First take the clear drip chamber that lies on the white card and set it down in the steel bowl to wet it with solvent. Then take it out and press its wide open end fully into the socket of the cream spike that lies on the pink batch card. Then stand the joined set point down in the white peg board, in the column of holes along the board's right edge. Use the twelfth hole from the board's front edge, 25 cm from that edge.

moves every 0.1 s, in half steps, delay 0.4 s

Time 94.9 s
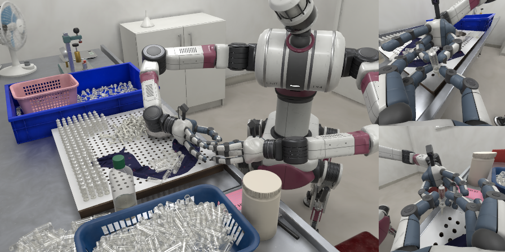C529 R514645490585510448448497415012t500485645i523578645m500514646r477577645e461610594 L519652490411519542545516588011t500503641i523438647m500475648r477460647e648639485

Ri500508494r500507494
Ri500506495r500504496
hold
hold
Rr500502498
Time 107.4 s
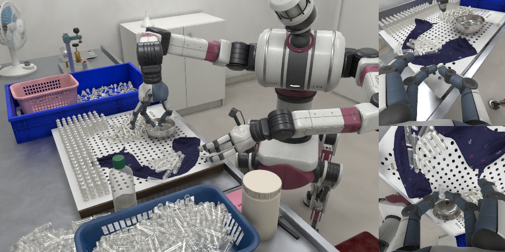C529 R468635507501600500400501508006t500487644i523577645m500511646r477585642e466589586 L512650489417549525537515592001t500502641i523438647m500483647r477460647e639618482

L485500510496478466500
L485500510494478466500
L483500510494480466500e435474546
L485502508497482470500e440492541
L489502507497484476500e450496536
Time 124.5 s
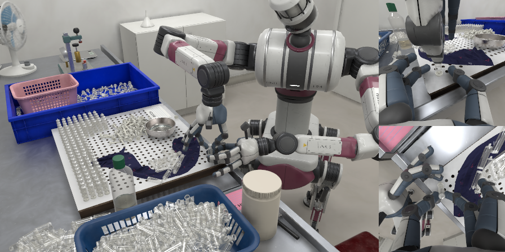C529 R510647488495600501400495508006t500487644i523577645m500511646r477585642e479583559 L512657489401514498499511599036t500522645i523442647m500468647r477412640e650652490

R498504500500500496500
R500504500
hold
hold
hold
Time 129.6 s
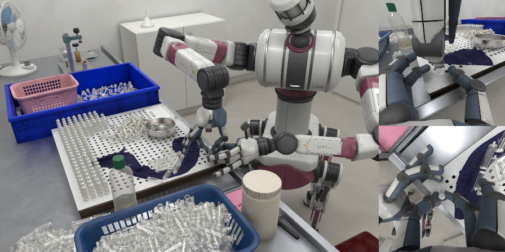C529 R510649488496600500400496508005t500488644i523579645m500510645r477585642e479584559 L512657489401514498499511599036t500522645i523442647m500468647r477412640e649653490

hold
hold
hold
hold
hold
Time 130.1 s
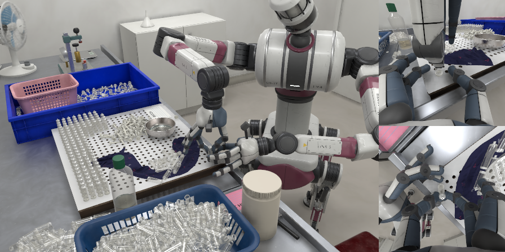C529 R511650488496600500400496508004t500488643i523577645m500511645r477585642e479585559 L512657489401514498499511599036t500522645i523442647m500468647r477412640e649653490

hold
R500516500
hold
R500518500
hold
R502520500t500523487m500462475
R502522500
hold
R500522500
hold
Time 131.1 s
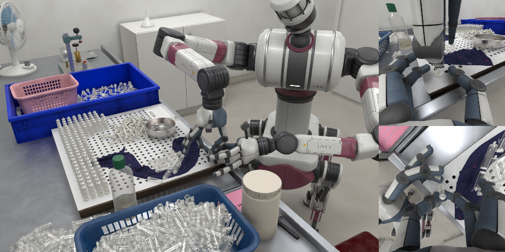C529 R510650488495600500400496508004t500489643i523577645m500511645r477585642e479585559 L512657489401514498499511599036t500522645i523442647m500468647r477412640e649653490

hold
hold
hold
hold
R502516502
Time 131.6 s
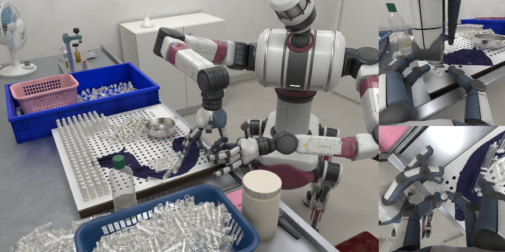C529 R510650488495600500400495508004t500491641i523577645m500513646r477585642e479585559 L512657489401514498499511599036t500522645i523442647m500468647r477412640e649653490

R502512502
R502510502
R500508502
R500506500e498506500
R500504500e498508498
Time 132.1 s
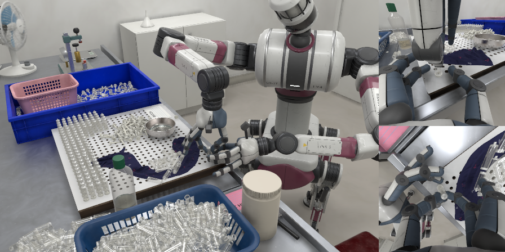C529 R510650488495600500400495508004t500491641i523577645m500513646r477585642e479585559 L512657489401514498499511599036t500522645i523442647m500468647r477412640e649653490

R500502500
R500500500
hold
hold
hold
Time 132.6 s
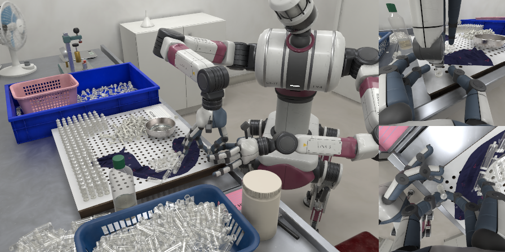C529 R510650488495600500400495508004t500490642i523577645m500512646r477585642e479585559 L512657489401514498499511599036t500522645i523442647m500468647r477412640e649653490

hold
hold
hold
hold
Rm500462476
R500504500
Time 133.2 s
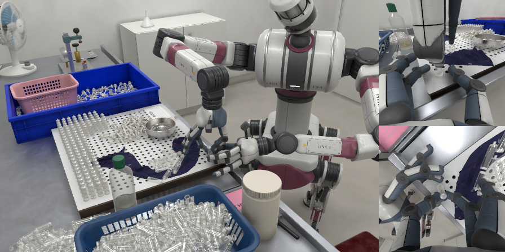C529 R510650488496600501400496508004t500490642i523577645m500512646r477585642e479585559 L512657489401514498499511599036t500522645i523442647m500468647r477412640e649653490

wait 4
R498502500
R496502500
R496502500
R496502500
R496502500
R496502500
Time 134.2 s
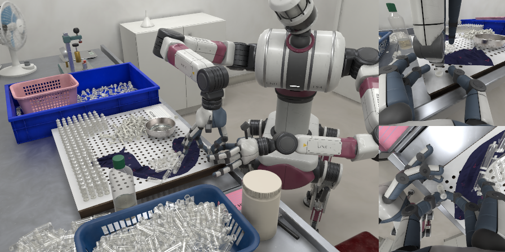C529 R510650488496600501400496508004t500490642i523577645m500512646r477585642e479585559 L512657489401514498499511599036t500522645i523442647m500468647r477412640e649653490

hold
hold
hold
hold
hold
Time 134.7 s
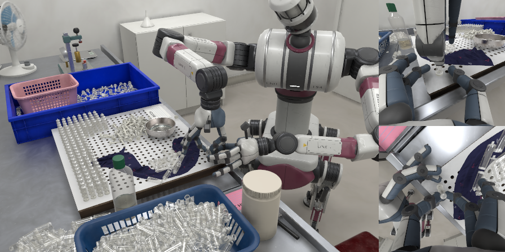C529 R509650488496600501400496508004t500490642i523577645m500512646r477585642e478585559 L512657489401514498499511599036t500522645i523442647m500468647r477412640e649653490

hold
hold
hold
hold
R500502500500500504500
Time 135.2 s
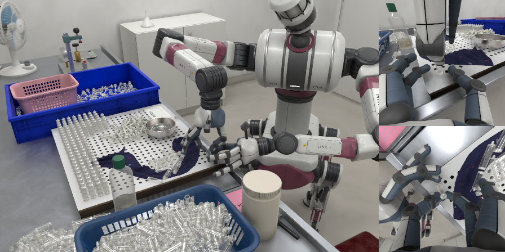C529 R509650488496600501400496508004t500490642i523577645m500512646r477585642e478585559 L512657489401514498499511599036t500522645i523442647m500468647r477412640e649653490

R502502500499500508500
R504502500499500510500
R504504502499500512500t500523487
R504504502499500512500
R506504501499500512500
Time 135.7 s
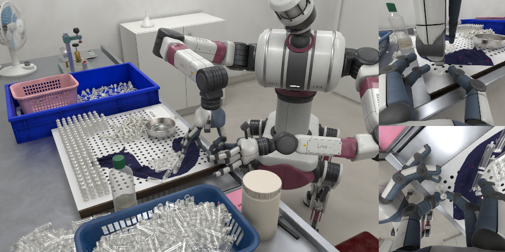C529 R509650488494600500401494508004t500490642i523577645m500512646r477585642e478585559 L512657489401514498499511599036t500522645i523442647m500468647r477412640e649653490

R504506500499500508500
R502506500499500506500
R500506500500500504500
hold
R500506500
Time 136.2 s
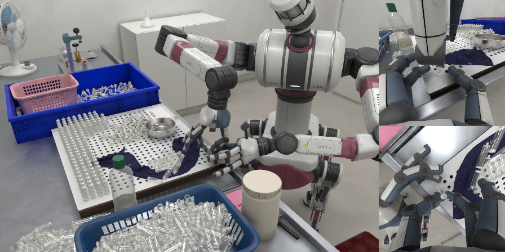C529 R511650488484599499402484508004t500490642i523577645m500512646r477585642e481582557 L512657489401514498499511599036t500522645i523442647m500468647r477412640e649653490

hold
hold
hold
hold
R498504500502500498500
R496504500502500496500
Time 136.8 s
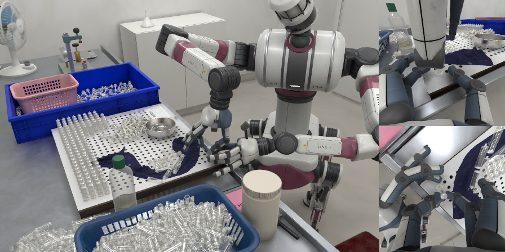C529 R511650488482598499402482509004t500490642i523577645m500512646r477585642e482582557 L512657489401514498499511599036t500522645i523442647m500468647r477412640e649653490

hold
R496504502500500496500
hold
hold
hold
hold
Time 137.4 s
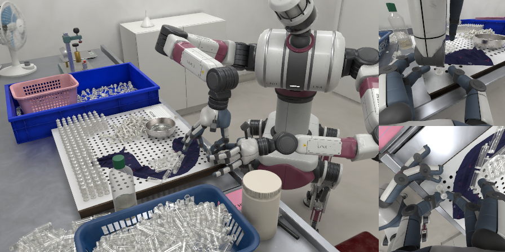C529 R510650488484599499402484508004t500490642i523577645m500512646r477585642e481582557 L512657489401514498499511599036t500522645i523442647m500468647r477412640e649653490

hold
hold
hold
R500502500500500502500
R502502500500500504500
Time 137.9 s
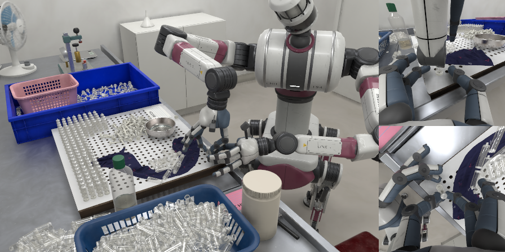C529 R510650488485599499402485508004t500490642i523577645m500512646r477585642e481582558 L512657489401514498499511599036t500522645i523442647m500468647r477412640e649653490

R504502500500500504500
R504502500500500504500
R504502500500500504500
R504504500
R502504500500500502500
hold
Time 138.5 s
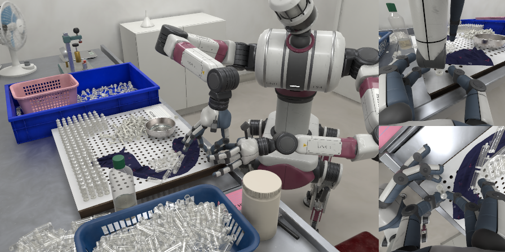C529 R511650488483598499402483508004t500490642i523577645m500512646r477585642e481582557 L512657489401514498499511599036t500522645i523442647m500468647r477412640e649653490

R500504500
hold
hold
hold
hold
hold
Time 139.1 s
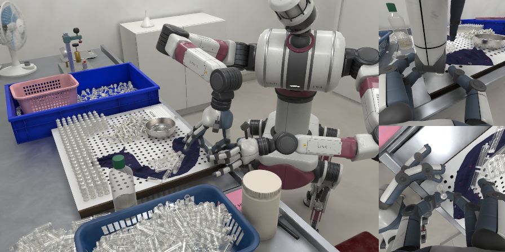C529 R511650488480598499402481508004t500491642i523577645m500512646r477585642e482581556 L512657489401514498499511599036t500522645i523442647m500468647r477412640e649653490

R500506500
hold
R500508500
hold
R498510500
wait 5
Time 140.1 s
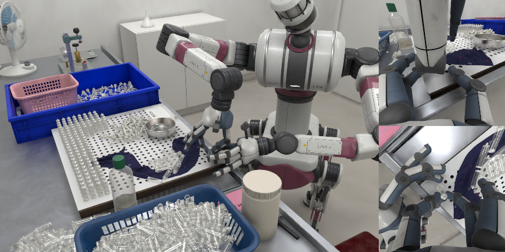C529 R511651488480598499402480508004t500491642i523577645m500513646r477585642e482581556 L512657489401514498499511599036t500522645i523442647m500468647r477412640e649653490

R500508498
R500506498
R500504500
R498502500e496508500
hold
R498500500
R500498500
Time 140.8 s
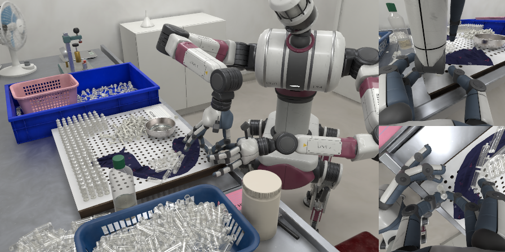C529 R511651488480598499402480508004t500491642i523577645m500513646r477585642e482581556 L512657489401514498499511599036t500522645i523442647m500468647r477412640e649653490

hold
hold
hold
hold
hold
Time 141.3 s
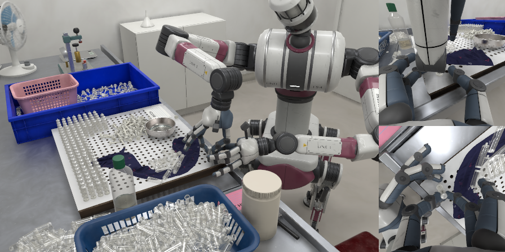C529 R511650488480598499402481508004t500491642i523577645m500513646r477585642e482582556 L512657489401514498499511599036t500522645i523442647m500468647r477412640e649653490

hold
R500502500
R500504498
R500506498
R500508500
R500510500
R500510500
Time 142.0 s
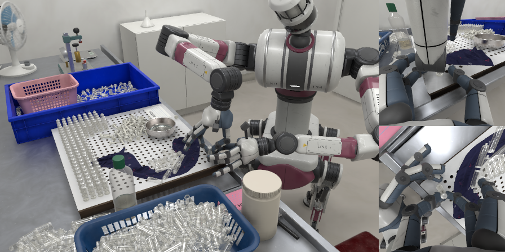C529 R511650488481598499402481508004t500491642i523577645m500513646r477585642e482582556 L512657489401514498499511599036t500522645i523442647m500468647r477412640e649653490

R498512500
R498514500
R498516500
hold
R498516500
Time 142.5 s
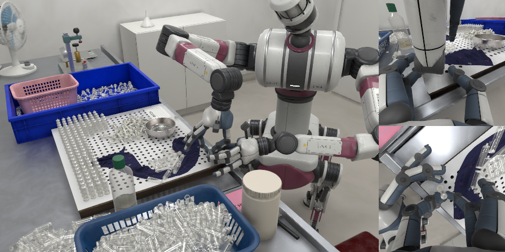C529 R511651488480598499402481508004t500491642i523577645m500513646r477585642e482582556 L512657489401514498499511599036t500522645i523442647m500468647r477412640e649653490

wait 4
R498512500
R498510500
R498508500
R498504500
R498502500
R498500500
R498500500
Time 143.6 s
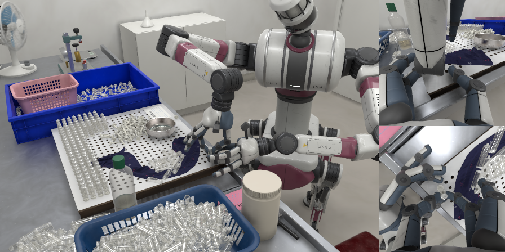C529 R511651488480598499402480508004t500491642i523577645m500513646r477585642e482582556 L512657489401514498499511599036t500522645i523442647m500468647r477412640e649653490

R500498500m500462477
R500498500
hold
hold
hold
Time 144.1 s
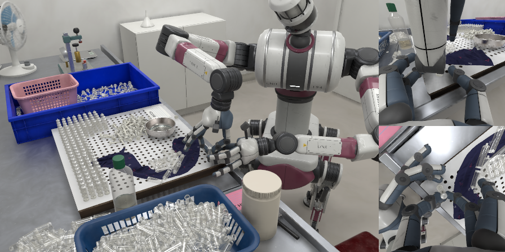C529 R511651488480598499402481508004t500491642i523577645m500513646r477585642e482582556 L512657489401514498499511599036t500522645i523442647m500468647r477412640e649653490

hold
hold
hold
R500498500
R500496500
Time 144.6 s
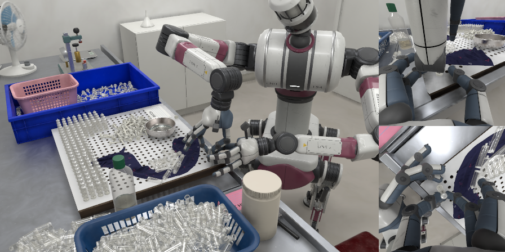C529 R511650488481598499402481508004t500491642i523577645m500513646r477585642e482582556 L512657489401514498499511599036t500522645i523442647m500468647r477412640e649653490

R500494500
R500494500
R500492500
R500490500
R500492500
R500494500
